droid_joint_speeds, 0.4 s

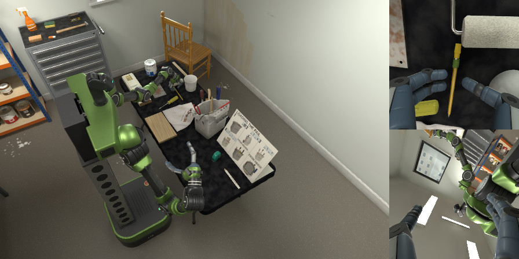R joints 72 32 123 -45 84 46, 255 -386 543, -6 100 5, -83 -2 -55, 122, tips 0 -70 145, 12 69 147, -12 69 146. L joints 33 48 44 24 -59 140, 700 573 27, 1 2 -100, 100 -1 1, 24, tips 0 22 129, 12 -20 131, -12 -20 131. Torso joints 497. Base. Camera -23 -1033 1565, 32 56 -77, 87 -50 -1

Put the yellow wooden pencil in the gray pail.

[0.00, 0.00, 0.00, 0.00, 0.00, 0.00, 0.03, 0.000, 0.000, 0.000, 0.000, 0.000, 0.000, 0.000, 0.000, 0.000, 0.00, 0.04, -0.23, 0.05, 0.17, -0.10, 0.81, 0.000, 0.000, 0.000, 0.000, 0.000, 0.000, 0.000, 0.000, 0.000, 0.000, 0.000, 0.000, 0.000]
